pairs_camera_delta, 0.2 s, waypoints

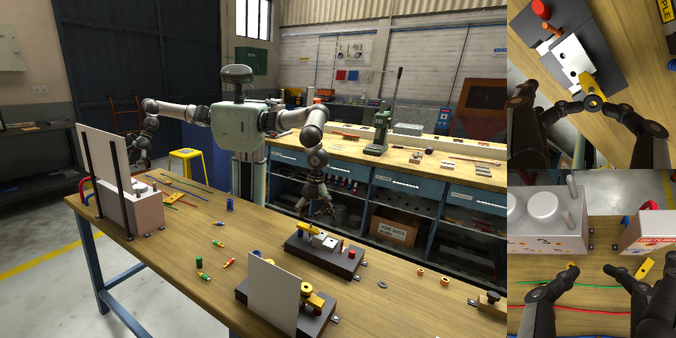R -620 -27 1349, -33 93 -17, -85 -21 49, 35, tips 0 -27 145, 23 102 129, 0 26 146, -23 101 131. L 219 182 989, -2 94 35, -96 7 -26, 23, tips 0 23 129, 23 -83 142, 0 -18 131, -23 -82 143. Base. Camera 655, 2 -94 -35

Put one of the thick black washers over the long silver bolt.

R: position x=+0 y=+0 z=+0 grip=-1 thumb thumb_x=+0 thumb_y=+0 thumb_z=+0 index index_x=+0 index_y=+0 index_z=+0 middle middle_x=+0 middle_y=-1 middle_z=+0 ring ring_x=+0 ring_y=+3 ring_z=-3 | L: position x=+3 y=+7 z=+1 rotation rx=-0.1 ry=+0.2 rz=-0.4 grip=-15 thumb thumb_x=+0 thumb_y=-4 thumb_z=-1 index index_x=+0 index_y=+0 index_z=+0 middle middle_x=+0 middle_y=+6 middle_z=-2 ring ring_x=+0 ring_y=+0 ring_z=+0 | base forward=+0 left=+0 turn_left=+0.0
